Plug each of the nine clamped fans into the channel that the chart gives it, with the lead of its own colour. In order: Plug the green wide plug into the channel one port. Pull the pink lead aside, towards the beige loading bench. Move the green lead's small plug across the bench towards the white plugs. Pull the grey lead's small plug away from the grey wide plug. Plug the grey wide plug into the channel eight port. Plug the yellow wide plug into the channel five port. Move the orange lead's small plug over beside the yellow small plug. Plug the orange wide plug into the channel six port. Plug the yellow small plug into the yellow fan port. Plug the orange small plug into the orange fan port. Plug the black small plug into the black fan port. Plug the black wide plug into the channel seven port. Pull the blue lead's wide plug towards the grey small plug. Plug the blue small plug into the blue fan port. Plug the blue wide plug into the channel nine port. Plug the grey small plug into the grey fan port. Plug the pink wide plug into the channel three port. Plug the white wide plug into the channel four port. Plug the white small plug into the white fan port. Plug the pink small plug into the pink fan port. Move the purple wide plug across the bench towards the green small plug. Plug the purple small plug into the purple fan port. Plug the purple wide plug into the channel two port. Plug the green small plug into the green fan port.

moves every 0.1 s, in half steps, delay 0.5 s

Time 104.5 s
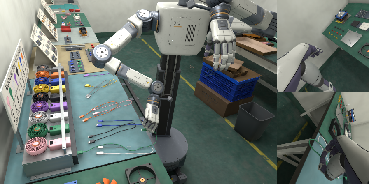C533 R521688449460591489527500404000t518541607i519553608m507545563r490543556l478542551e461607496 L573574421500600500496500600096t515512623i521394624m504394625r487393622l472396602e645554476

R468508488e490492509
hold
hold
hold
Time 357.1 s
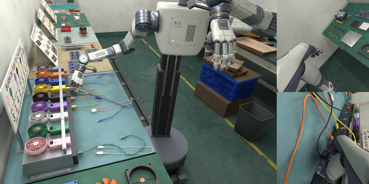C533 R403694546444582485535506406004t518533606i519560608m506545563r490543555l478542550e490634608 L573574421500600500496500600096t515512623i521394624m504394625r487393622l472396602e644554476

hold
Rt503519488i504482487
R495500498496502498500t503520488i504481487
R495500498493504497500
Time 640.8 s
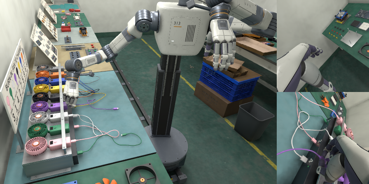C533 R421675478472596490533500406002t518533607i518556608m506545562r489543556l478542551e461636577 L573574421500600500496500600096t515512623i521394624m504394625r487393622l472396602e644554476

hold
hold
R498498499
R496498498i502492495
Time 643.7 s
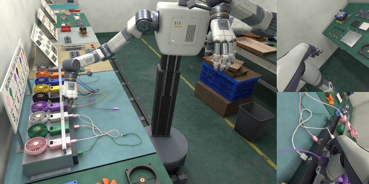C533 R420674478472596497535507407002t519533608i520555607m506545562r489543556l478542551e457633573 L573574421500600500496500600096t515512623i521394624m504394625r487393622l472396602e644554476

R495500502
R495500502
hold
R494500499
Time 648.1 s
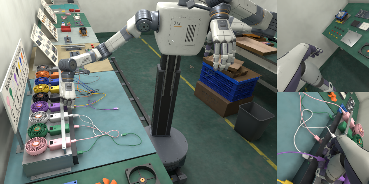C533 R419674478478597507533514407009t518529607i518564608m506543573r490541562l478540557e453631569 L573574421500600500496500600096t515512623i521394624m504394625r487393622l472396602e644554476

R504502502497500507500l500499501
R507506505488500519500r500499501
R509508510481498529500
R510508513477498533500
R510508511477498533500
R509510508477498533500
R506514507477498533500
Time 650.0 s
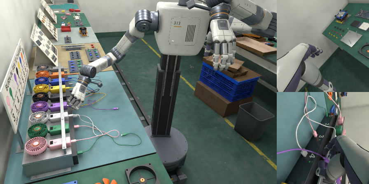C533 R421678480438576479532500405007t518531607i518563608m506543574r490540566l478539560e474642586 L573574421500600500496500600096t515512623i521394624m504394625r487393622l472396602e644554476

Rt500504500i501495499
R500496500502500495500i500495499
R498494499506500485500t499505499
R499490497508500477500t499503499
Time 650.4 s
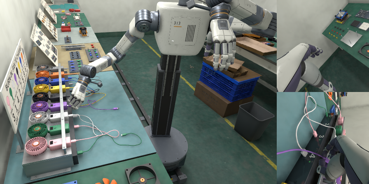C533 R421678480438576479532500405000t518535607i519555609m506543574r490540566l478539560e474642586 L573574421500600500496500600096t515512623i521394624m504394625r487393622l472396602e644554476

R497490497509500475500t500505497i501495496r500500499l501500499
R497490497509500475500t500509494i502491493m500500497r500500497l501500497
R497490497509500475500t501512492i503489491
R497490497509500474500t501511494i502490493m500500497r500500497l501501497
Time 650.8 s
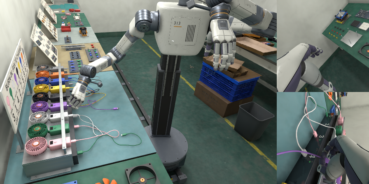C533 R421678480439577480532500405000t518537607i519551609m506543574r490540566l478539560e474641586 L573574421500600500496500600096t515512623i521394624m504394625r487393622l472396602e644554476

R497490497509500474500m500500497r500500497l501501497
R493492495507500479500m500500497
R490496493m500500497r500500497l500500498
R486498492505500498500m500500497l500500498
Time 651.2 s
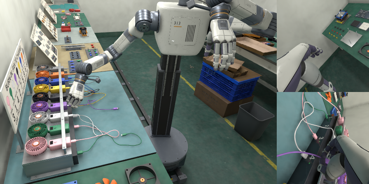C533 R421677480451586484532501405000t518539606i520549607m506543573r490540565l479539559e467638584 L573574421500600500496500600096t515512623i521394624m504394625r487393622l472396602e644554476

R484500493512500503500m500500497r500501497l500500498
R484500493505500502500m500500497l500501498
R483502495486502496500r500501498
R481502494481502494500m500501498r500501499l500501499
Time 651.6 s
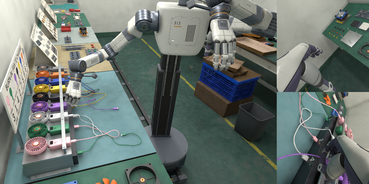C533 R422675479466593489533501405000t518539606i520549607m506543569r490540561l479540555e461635580 L573574421500600500496500600096t515512623i521394624m504394625r487393622l472396602e644554476

R484502497495500498500r500501499l500501499
R485500495505500502500m500501499r500501499
Rr500501499l500501499
Rr500501499
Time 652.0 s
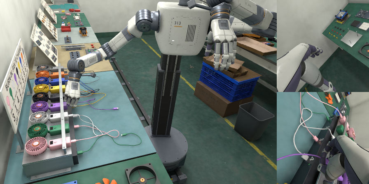C533 R421675479466594493533505406000t518539606i520549606m507543565r490541558l478540553e459633578 L574573421500600500496500600096t515512623i521394624m504394625r487393622l472396602e644554476

hold
hold
R492500499
R498500499
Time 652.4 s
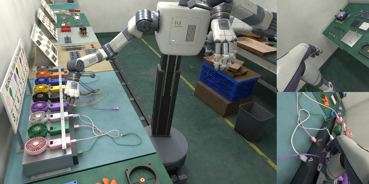C533 R421675478468594488533499405000t519539606i520549606m507544563r490542557l478541551e460634579 L574573421500600500496500600096t515512623i521394624m504394625r487393622l472396602e644554476

R503502499
R504500500
R500500500
R496500500
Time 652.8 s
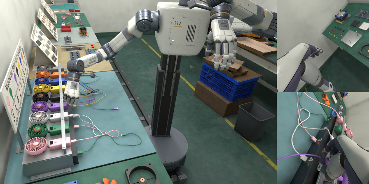C533 R421675478468594489532500405000t519539606i520549606m507545563r490543556l478542551e460634579 L574573421500600500496500600096t515512623i521394624m504394625r487393622l472396602e644554476

R494502499t500507496i501493496r499501500
Rt500506497i501494497
Rt500507496i501493496
Rt500509495i501492495
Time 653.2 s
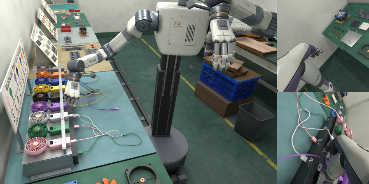C533 R421675478467594489532500405000t518539606i520549607m507545563r490543556l478542551e460634579 L573574421500600500496500600096t515512623i521394624m504394625r487393622l472396602e644554476

Rt501510495i502491494
Rt500508495i501493495m500500501r500500501l500499501
R500500500t500501498i500502498m500499505r500499502l501498502
Rt499493501i498513501m500501507r500499505l501499505
Rt499489501i498516501m500499509r500498505l501499505
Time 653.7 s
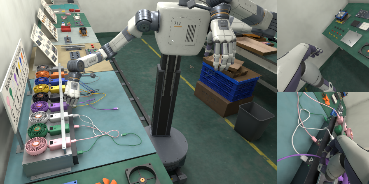C533 R421675478468594489532500405000t518539606i520549607m507545563r489543556l478542551e460634579 L573574421500600500496500600096t515512623i521394624m504394625r487393622l472396602e644554476

Rt499488502i497514502m500500506
Rt500491501i499506500m500499504r500500502
Rt500498500i500501500r500500502l500500502
Rt500501500i500499500
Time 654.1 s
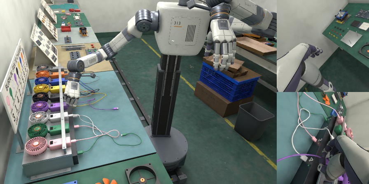C533 R421675478467594489532500405000t518540605i520549606m507544565r490543557l478541552e460634579 L573574421500600500496500600096t515512623i521394624m504394625r487393622l472396602e644554476

Rr500500502l500500502
Rt500502500r500500502
R502500505
R502500510501500498500t500504500i501495500r500499502l501499501
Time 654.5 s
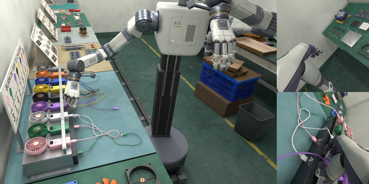C533 R421675478467594489532500405012t517527607i517566608m507544573r490541562l478540557e460634579 L573574421500600500496500600096t515512623i521394624m504394625r487393622l472396602e644554476

Rt500504500
Ri501495500
Rt500502499i500495500
Rt500502499i500495500
R500500500t500502500i500495500
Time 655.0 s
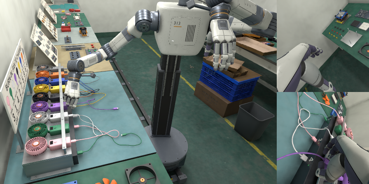C533 R421675479467594489532500405010t518529607i517565608m507543574r490541565l478540559e460634579 L573574421500600500496500600096t515512623i521394624m504394625r487393622l472396602e644554476

Rt500503500i501495500
Rt500503500i501495499
Rt500503500i501495499
Rt500503500i501495499
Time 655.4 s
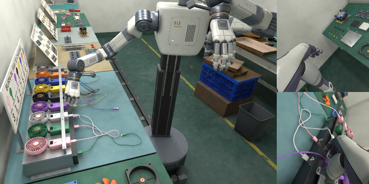C533 R421675480468594489532500405002t518533606i518558608m507543574r490540566l479539560e461634580 L573574421500600500496500600096t515512623i521394624m504394625r487393622l472396602e644554476

Rt500503500i501495499
R497500497t500504500i500499499
R493500491501500503500t500505499
R492502488507500505500t500506499e491500481
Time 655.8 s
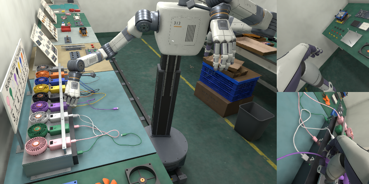C533 R421675480468594489532500405000t518536606i519553608m507543574r490540566l479539560e461634580 L573574421500600500496500600096t515512623i521394624m504394625r487393622l472396602e644554476

R491500490511500505500t500501499
R488500493496500498500t500504497i501494497m500500499r500500498l500500499
R487500494481500494500t500508495i502491495m500500497r500500497l501500497
R486500496485500495500t500511493i502489493
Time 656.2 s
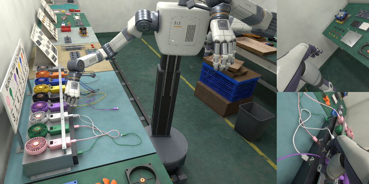C533 R421675479468594490532500405000t518538607i520552609m507543574r490540566l479539560e460634580 L573574421500600500496500600096t515512623i521394624m504394625r487393622l472396602e644554476

R486500498501500503500t500510494m500500497r500500497l501501497
Ri502491495m500500497r500500497l501500497
R486500496505502502500m500500497
Rm500500497r500500497l500500498
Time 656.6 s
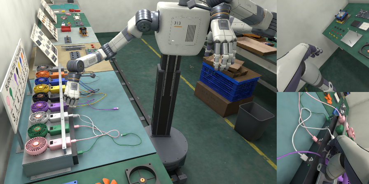C533 R421675478468594490532502405000t519540606i520551607m507543574r490540565l479539559e459634577 L573574421500600500496500600096t515512623i521394624m504394625r487393622l472396602e644554476

Rm500500497l500500498
Rm500500497r500501497l500500498
R490500498m500500497l500501498
R496500498m500500497r500501498
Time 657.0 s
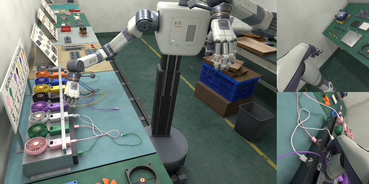C533 R421675478468594489533500405000t519540605i520550606m507543569r490540561l479539555e460635578 L574574421500600500496500600096t515512623i521394624m504394625r487393622l472396602e644554476

R502500501m500501498r500501498
R504500502r500501499l500501499
R502500501r500501499
R498500499t500509495i502492496m500501499r500501499l500501499
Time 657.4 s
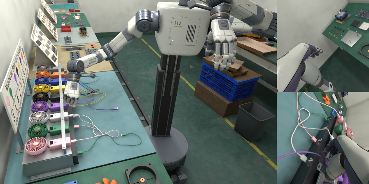C533 R421675478468594490532501405000t519540605i520550606m507544566r490540558l479539553e460634578 L574573421500600500496500600096t515512623i521394624m504394625r487393622l472396602e644554476

R494500499t499505497i501495498r499501499
Rt499504498i501496499r499501499
Rt499505497i501496498
Rt499507497i501495497r500501500
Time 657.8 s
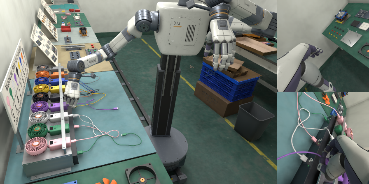C533 R421675478467594490532501405000t519540606i520550606m507544563r490542557l478541551e461635579 L573574421500600500496500600096t515512623i521394624m504394625r487393622l472396602e644554476

Rt500508496i501493496
hold
R498500499t499503498i500497498m500499503r500499502l500499501
R500500500t499495501i499508500m500499504r500499504l501499503
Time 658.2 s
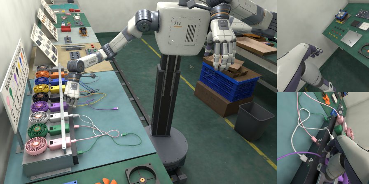C533 R421675478467594490532501405000t519540606i520550607m507545562r490543556l478542551e460635578 L573574421500600500496500600096t515512623i521394624m504394625r487393622l472396602e644554476

Rt498489500i498514501m499499510r500497507l501498507
Rt498488501i497514501m499500506r500498508l501499505
Rt498490501m500501504r500499505
Rt500497500i500503500m500500502l500500502
